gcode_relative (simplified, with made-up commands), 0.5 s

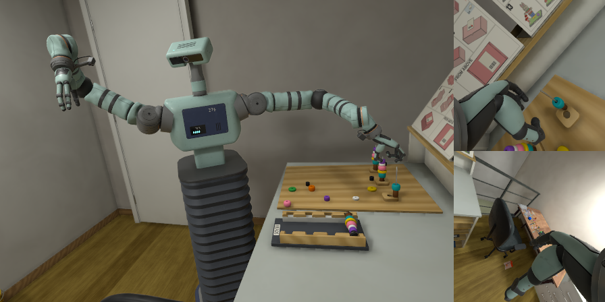R 339 -421 513, 0 0 -100, 100 0 0, 81, tips 13 -10 103, 18 89 104, 3 90 105. L 409 622 145, 0 1 -100, -52 -85 -1, 23, tips 13 -15 90, 13 -64 92, 5 -37 62. Base. Camera 1279 -112 565, -95 15 -29, 19 97 -13

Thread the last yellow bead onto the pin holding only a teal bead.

T1 G91 G1 X-0.6 Y0.2 Z0.2
T2 G91 G1 X-56.5 Y-15.2 Z-85.8 A0.0 B-0.4 C-2.4 S25.6
T2 M100 (index) 0.1 -1.4 0.1
